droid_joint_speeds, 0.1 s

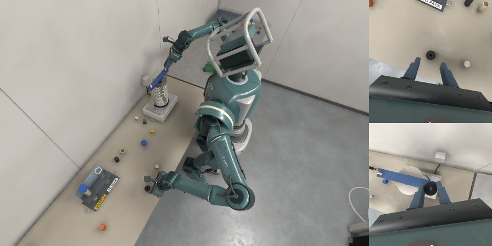R joints 108 51 -93 120 -97 72 47, 471 -140 323, 46 22 -86, 42 -91 -1, 30. L joints 90 133 -125 129 -125 34 19, 221 494 80, 50 9 -86, 16 -99 -1, 50. Torso joints 397. Base. Camera -27 731 1085, 22 -55 -81, -90 -43 4

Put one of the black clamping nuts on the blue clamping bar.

[-0.02, -0.03, -0.01, -0.05, -0.02, -0.02, -0.02, 1.00, 0.00, 0.00, 0.00, 0.00, 0.00, 0.00, 0.00, 0.54, 0.000, 0.000, 0.000, 0.00]
